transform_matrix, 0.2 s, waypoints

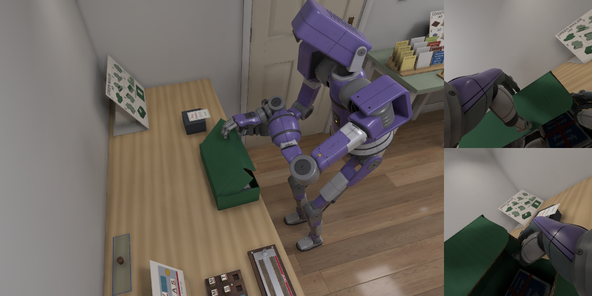R 532 -156 921, 92 33 -23, 36 -93 9, 0, tips 15 39 123, 22 53 126, 4 51 123, -11 51 120. L 505 -51 1015, 50 0 -87, -87 0 -50, 70, tips 17 0 124, 21 -85 125, 4 -85 125, -12 -86 121. Base. Camera 761 786 1820, -17 -68 -71, -96 27 -2
right matrix: 0.185 0.357 0.916 0.532 0.160 -0.930 0.330 -0.156 0.970 0.085 -0.229 0.921; gripper: 0.000; thumb: 0.015 0.039 0.123; index: 0.022 0.053 0.126; middle: 0.004 0.051 0.123; ring: -0.011 0.051 0.120
left matrix: 0.000 -0.867 0.498 0.505 -1.000 0.000 -0.001 -0.051 0.001 -0.498 -0.867 1.015; gripper: 0.070; thumb: 0.017 0.000 0.124; index: 0.021 -0.085 0.125; middle: 0.004 -0.085 0.125; ring: -0.012 -0.086 0.121
base: 0.000 0.000 0.000

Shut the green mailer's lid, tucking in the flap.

right matrix: 0.195 0.374 0.907 0.532 0.164 -0.924 0.346 -0.151 0.967 0.081 -0.242 0.916; thumb: 0.018 0.066 0.110; index: 0.018 0.030 0.113; middle: 0.005 0.043 0.120; ring: -0.012 0.050 0.119
left matrix: 0.000 -0.876 0.483 0.525 -1.000 0.000 -0.001 -0.051 0.001 -0.483 -0.876 0.996; gripper: 0.073; thumb: 0.017 0.003 0.124; middle: 0.004 -0.084 0.125
